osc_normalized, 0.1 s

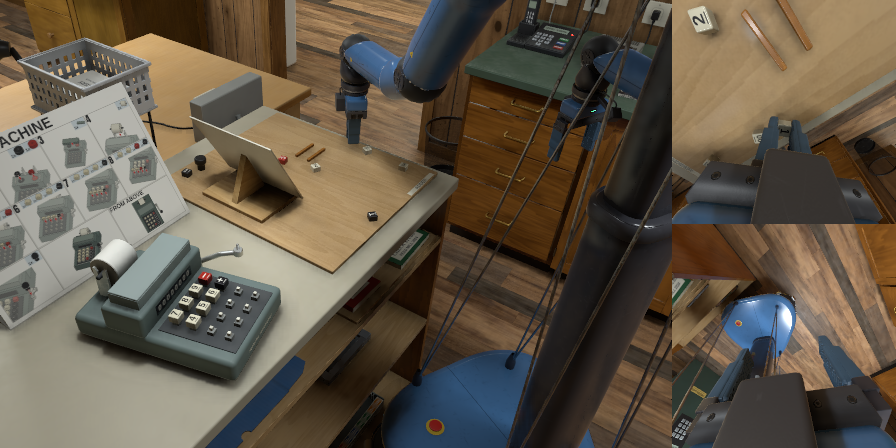R 210 -215 944, 0 0 -100, 0 -100 0, 94. L 570 150 880, 0 0 -100, 93 -36 0, 18. Base. Camera -570 818 1636, 69 -38 -62, -46 -89 3

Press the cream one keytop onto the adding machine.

[0.000, 0.000, 0.000, 0.000, 0.000, 0.000, -1.00, -0.088, 0.073, 0.050, 0.000, -0.002, 0.040, 0.99, 0.000, 0.000, 0.000]
